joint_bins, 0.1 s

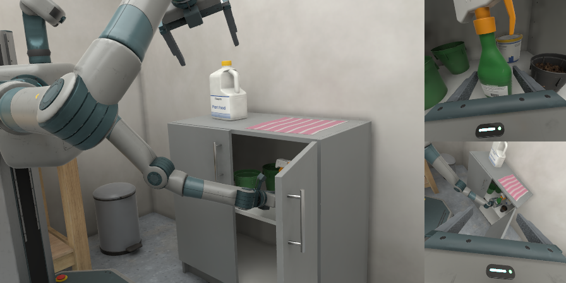R joints 87 52 -38 103 -64 89 -34, 563 -215 1107, 23 74 -63, 96 -4 29, 128. L joints 35 -1 -17 44 110 52 93, 848 326 506, 72 64 -26, 66 -75 0, 101. Torso joints 490. Camera 573 -1174 1084, -1 98 -21, 100 0 -6

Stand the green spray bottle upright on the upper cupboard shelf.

128 128 128 128 128 128 128 255 127 128 128 130 129 128 126 202 128
